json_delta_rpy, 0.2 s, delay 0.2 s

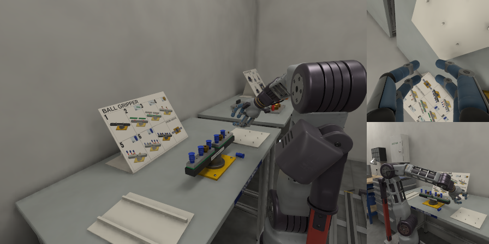R 608 -294 120, 73 -20 -65, -43 60 -67, 31, tips 18 -24 146, 18 24 147, -18 24 146, -18 -23 146. Base. Camera 254 590 424, 59 -75 -30, -80 -60 -8

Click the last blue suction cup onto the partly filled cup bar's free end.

{"arm": {"position": {"x": -28.9, "y": -1.5, "z": -14.3}, "rotation": {"roll": 15.8, "pitch": -2.9, "yaw": -8.5}}}
